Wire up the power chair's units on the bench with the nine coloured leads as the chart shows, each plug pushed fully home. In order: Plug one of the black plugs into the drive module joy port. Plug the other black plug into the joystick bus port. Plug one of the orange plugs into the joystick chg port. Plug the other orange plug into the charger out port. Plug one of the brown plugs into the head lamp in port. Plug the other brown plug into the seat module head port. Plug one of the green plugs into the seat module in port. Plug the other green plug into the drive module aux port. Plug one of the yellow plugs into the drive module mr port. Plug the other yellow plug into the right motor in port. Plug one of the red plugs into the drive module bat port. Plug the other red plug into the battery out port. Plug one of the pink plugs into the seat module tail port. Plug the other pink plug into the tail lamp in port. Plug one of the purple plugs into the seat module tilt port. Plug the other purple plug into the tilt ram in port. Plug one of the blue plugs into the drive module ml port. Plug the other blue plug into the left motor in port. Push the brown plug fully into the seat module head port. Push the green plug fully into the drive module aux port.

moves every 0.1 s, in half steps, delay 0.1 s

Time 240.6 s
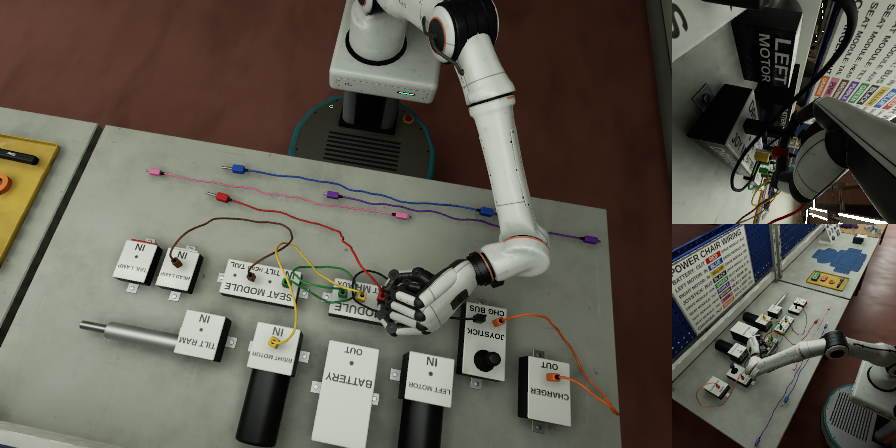C568 R521713296415544528463487408003t525549654i531581657m509564589r485561580l469559572e555640398

hold
hold
hold
hold
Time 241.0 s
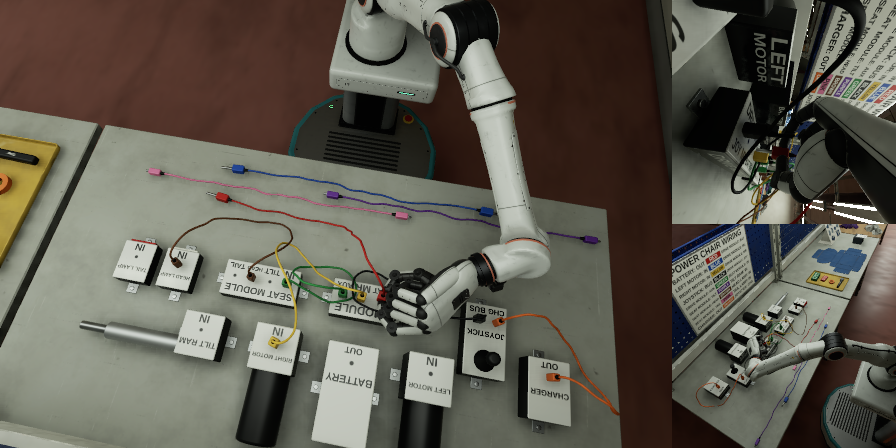C568 R521713296414543528462483409003t525549654i531581657m509564589r485561580l469559572e556640397

R498502502500508500500
R498506502500514500500
R498510502
R499510504
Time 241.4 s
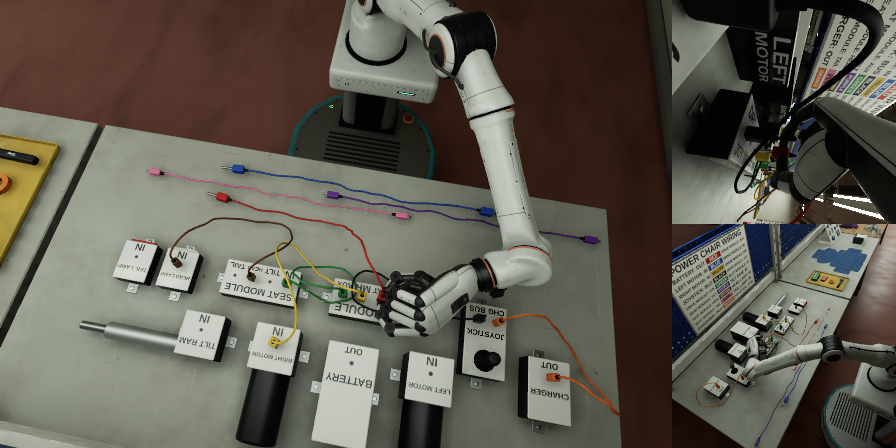C568 R521714296416543534456483412003t525549654i531581657m509564589r485561580l469559572e556646395

R499510504
R500510502
R498506502
hold
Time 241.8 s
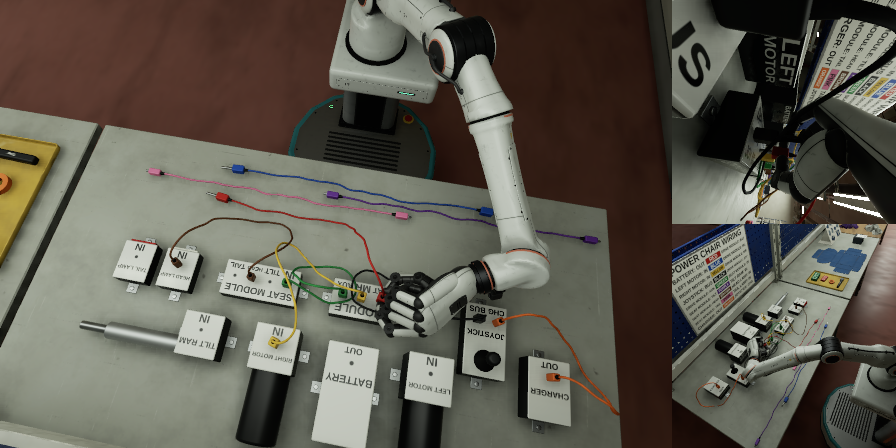C568 R521717296416542534456483412003t525549654i531581657m509564589r485561580l469559572e556647395

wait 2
R497500503
R499504504
R499508504
R499510504498500502500
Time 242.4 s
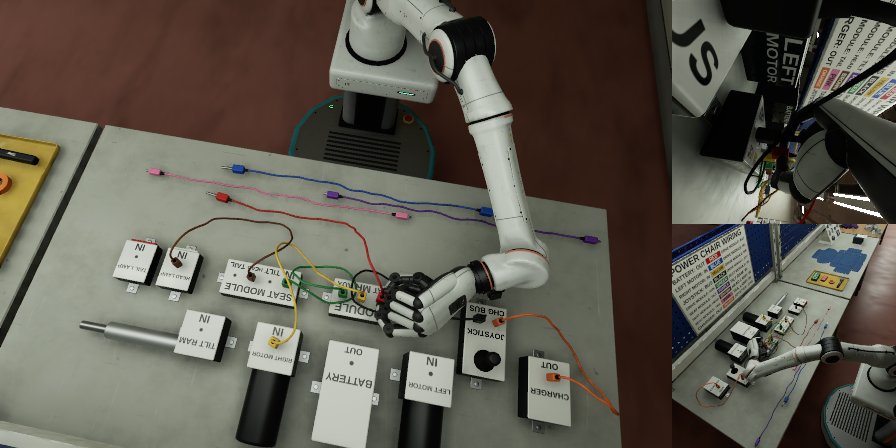C568 R521717296416543533456483412003t524549654i531581657m509564589r485561580l469559572e556648395

R499514504496500501500
R499516504493500503500
R497514505493500503500
R497514505495500503500
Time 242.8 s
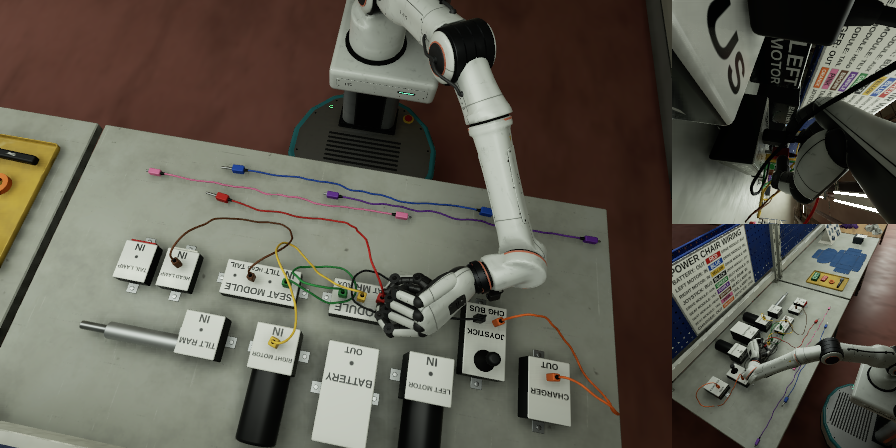C568 R521719296415542532457479412003t523549654i531581657m509564589r485561580l469559572e557648395

R497518503
R497520503
R495520505
R495520505
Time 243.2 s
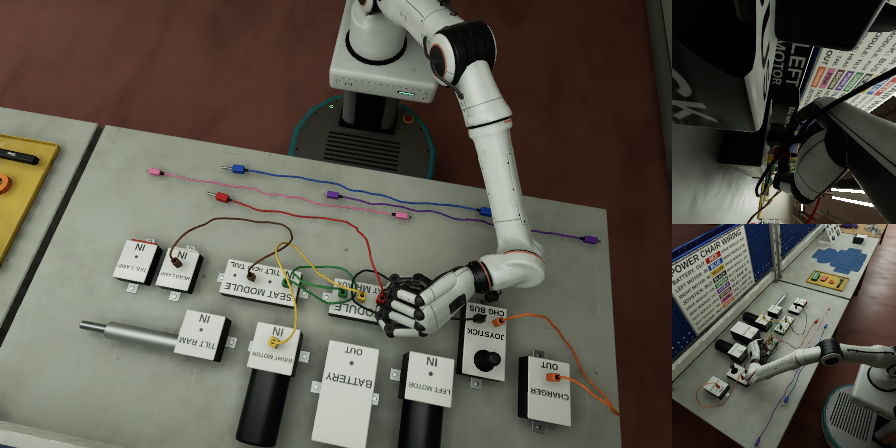C568 R521721296415542531457477413002t521549654i531582657m509564589r485561580l469559572e557650394

hold
hold
hold
R495512503
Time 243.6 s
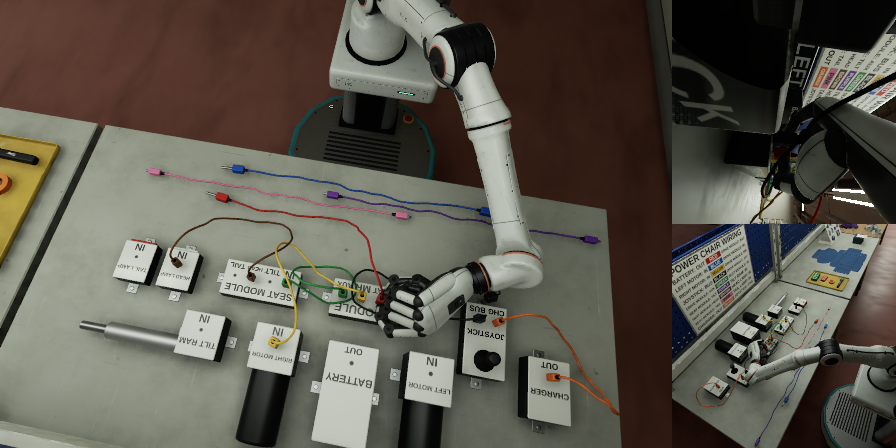C568 R521722296415542531457477413002t521549654i531581657m509565589r485561580l469559572e557650394

R495518503
R495520503
R495518503
R495516503
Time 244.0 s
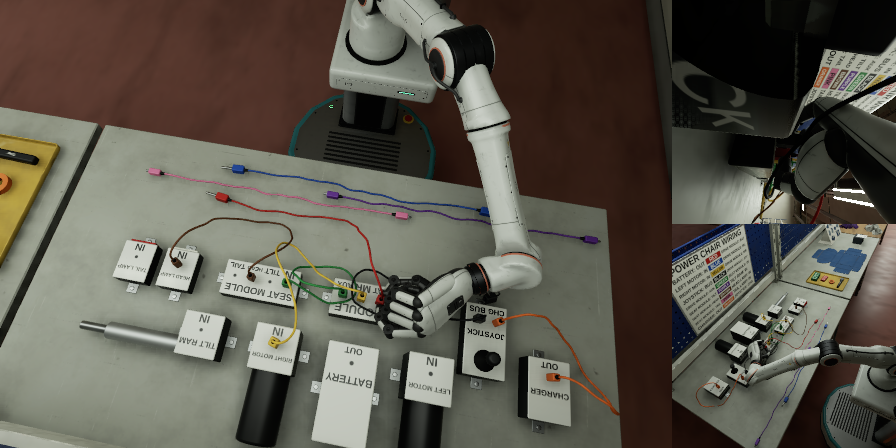C568 R521723296415543531457477413002t520549654i531581657m509565589r485561580l469559572e557651394

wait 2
R497508503t505515494i498484491m500499501r500500501l500500501
R497500503t505506497i497492494m500498506r501497504l501498503
R497496503t504496500i495505498m500499510r500499507l501499506
R497496503t504493501i497509499m500496513r500498508l501498507
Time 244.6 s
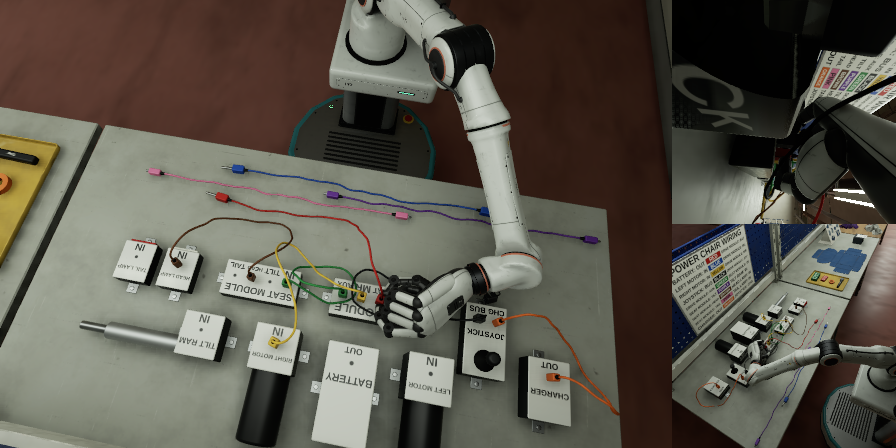C568 R521723296415543531457478413003t520548654i527582657m509564592r486559582l469558575e557651394

Rt504493501i498510500m500499512
Ri499508501m500499506r500500503
Rt500499500i499505500m500501502r500500503l500500502
R500494502r500500503l500500502
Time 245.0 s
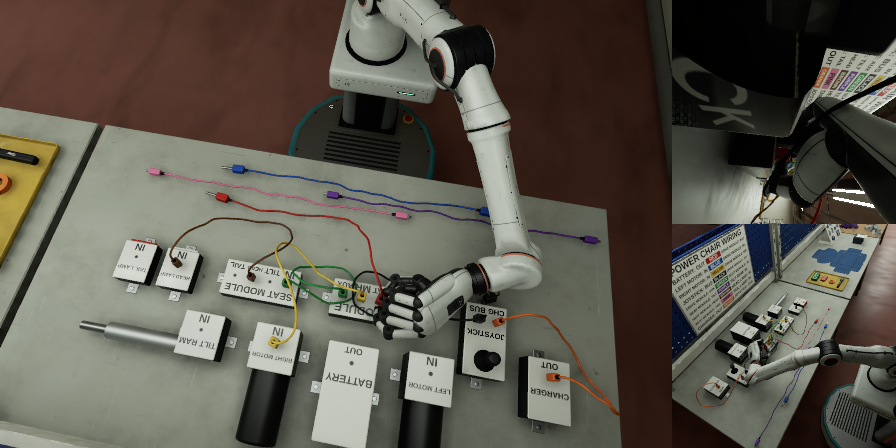C568 R521723296415542531457477413015t525541655i524593656m509562605r486558589l469556581e557651394

R504474501r500500503l500500502
R511450498i500498500r500499502l501500502
R519424496i500497500r500499502
R524406495i500497500l501499501
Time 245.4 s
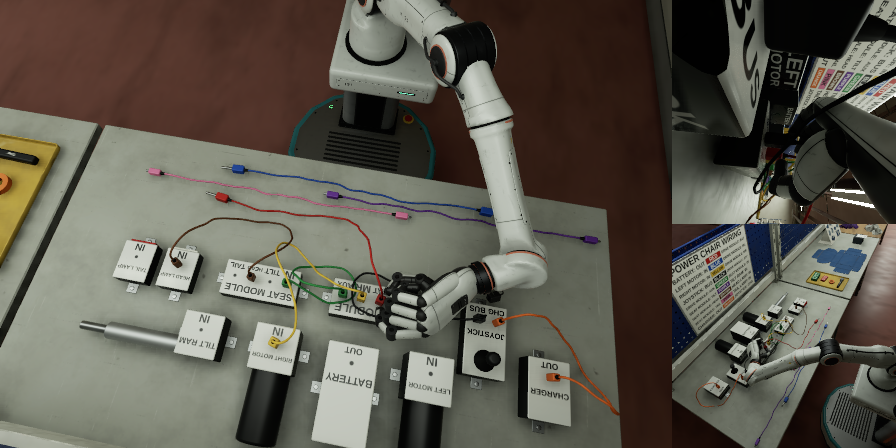C568 R523716295415542531457477412015t524542655i524594656m509562605r486558593l469556583e558648395

R521398496i500498500
R514398501l500499501
R493410515500500498500
R467424530503498497500
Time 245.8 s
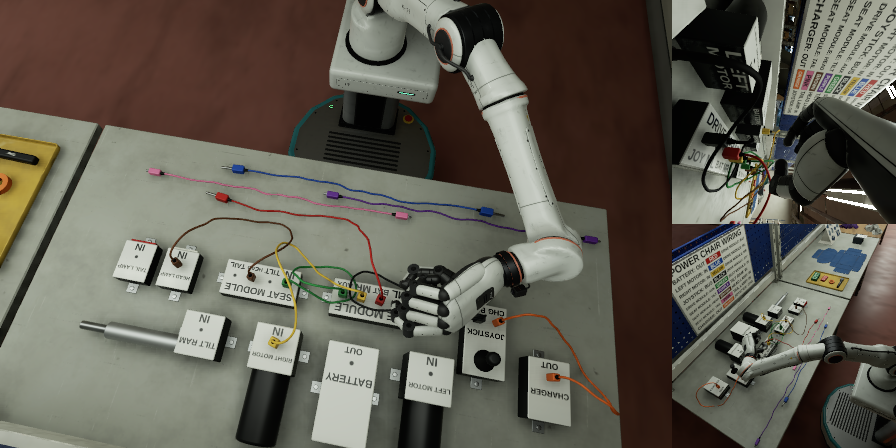C568 R527694294415542531457477412013t524542655i524592656m509562605r486557594l470555584e558638399

R439452546505498495500
R421478555506496493500
R412492559505496495500
R414496559505498495500
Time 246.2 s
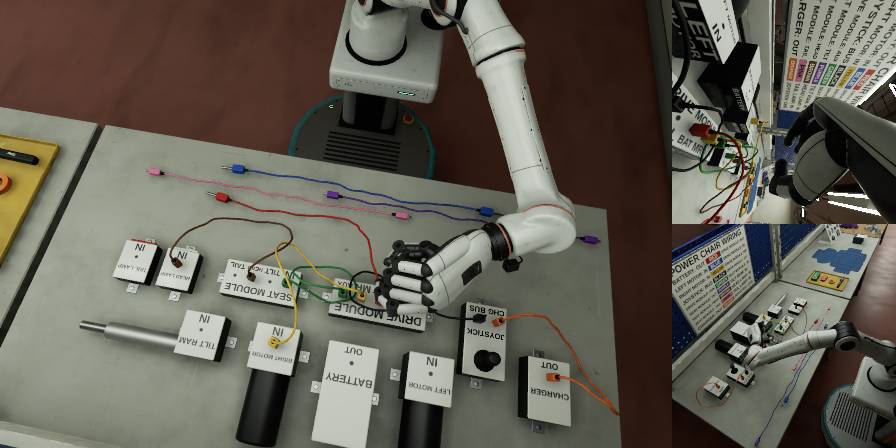C568 R513686304415544529460482410013t524542655i524591656m509562605r486557594l469555585e548617410

R416500558505498495500
R414498559505498495500
R414500559503498495500
R414502557503498495500
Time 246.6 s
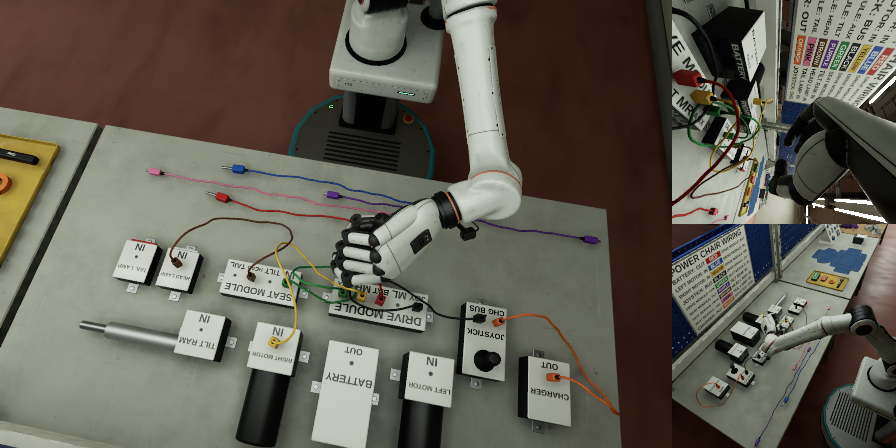C568 R495686317416546529461487409013t524542655i524591656m509562605r486557594l469555585e539605421

R414504557505498495500
R414504557505498495500
R414508559503498495500
R414512559503498497500
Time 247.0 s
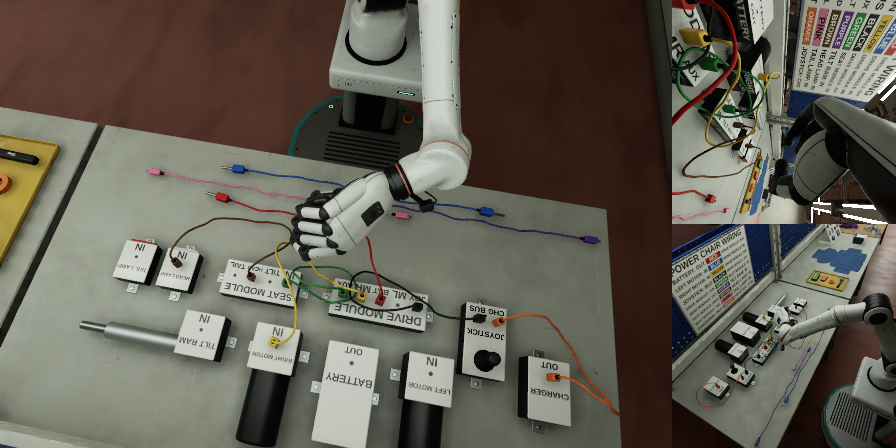C568 R476687329417549529463491408013t524542655i524591656m509562605r486557594l469555585e531598432

R416518558505496497500
R419524556505496495500
R419528556503498497500
R421536555503498497500
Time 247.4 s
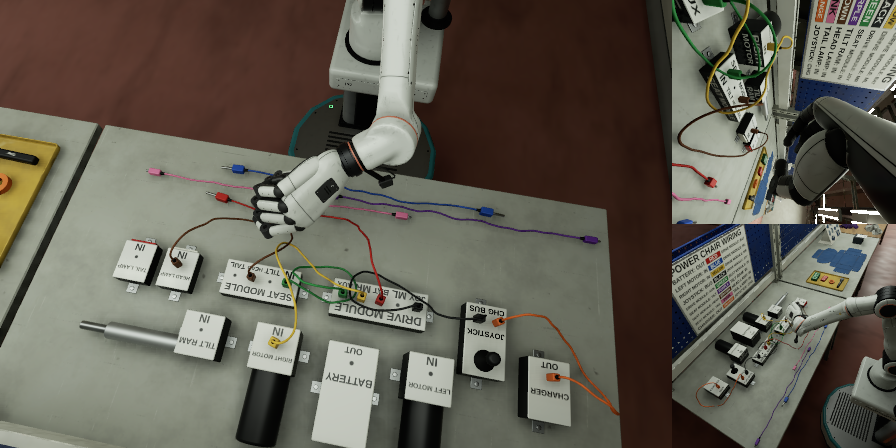C568 R457692342418550528465496406013t524542655i524591656m509562605r486557594l469555585e525594439

R426546552503498497500
R428556548503498497500
R435564546502498498500
R440570542502498498500
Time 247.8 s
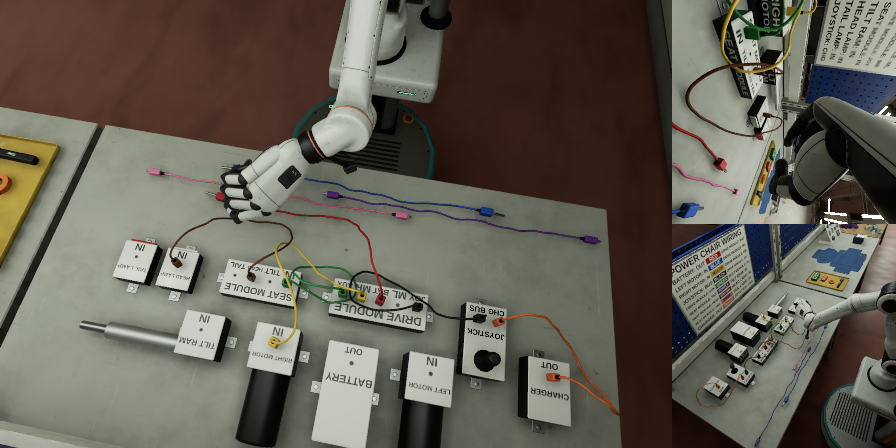C568 R441704353419552529466499406013t524542655i524591656m509562605r486557594l469555585e519595439

R450572534502496498500
R460572526502496498500
R474560517500498498500
R487546512500498498500
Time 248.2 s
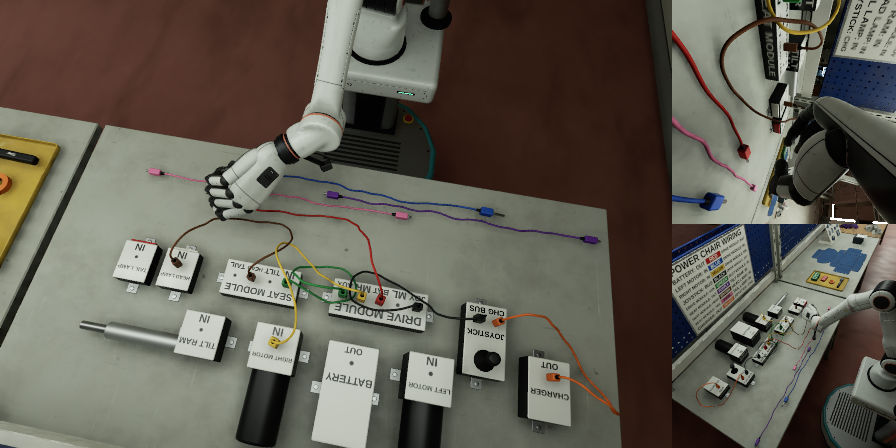C568 R431720360420553529467502405013t524542655i524591656m509562605r486557594l469555585e512599432

R497522505
hold
hold
hold
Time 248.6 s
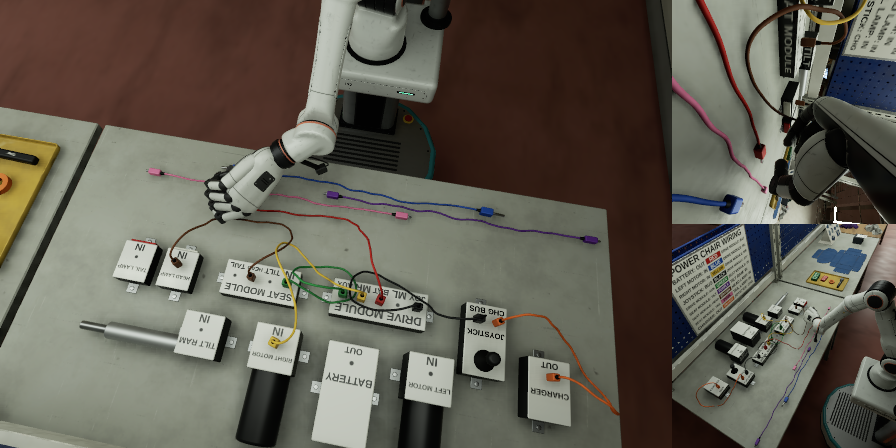C568 R430724361420553528468502405013t524542655i524591656m509562605r486557594l469555585e511600431

hold
hold
R502498500
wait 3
R497512505t500501500i500499500
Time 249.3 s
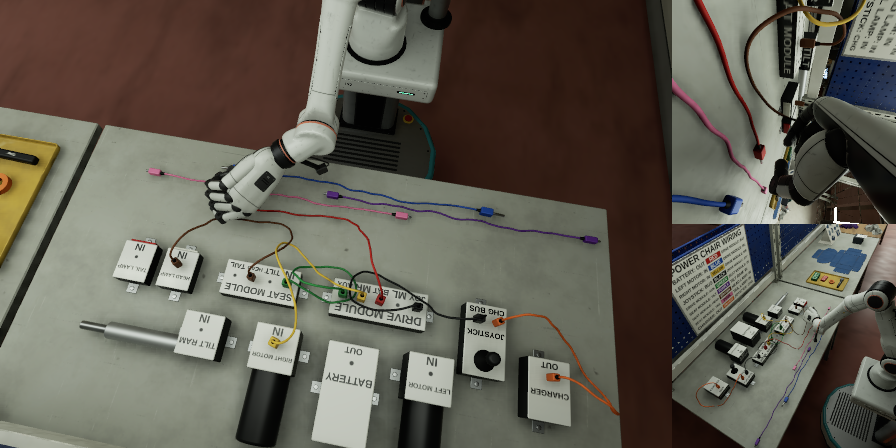C568 R430724361420553528468502405013t524542655i524591656m509562605r486557594l469555585e511600431

R492526509500502498500t501503499i501497499m500500498r500500498l501501498
R492538509t500501500i500499500m499500500r500500499l501500500
R495542505r500500501
R497536503498500500500r500500501
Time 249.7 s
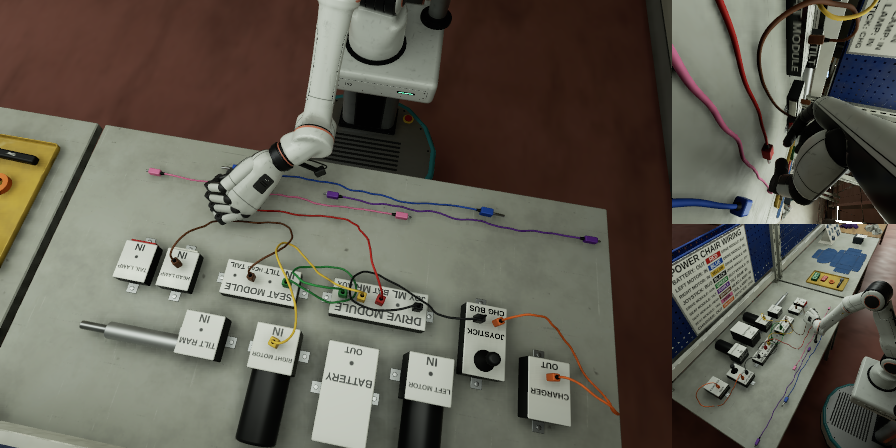C568 R429731362421554529467503406011t524544654i525590656m509562604r486557593l470555584e508604426

R500526502t500499500m500500501
R502512502
hold
hold
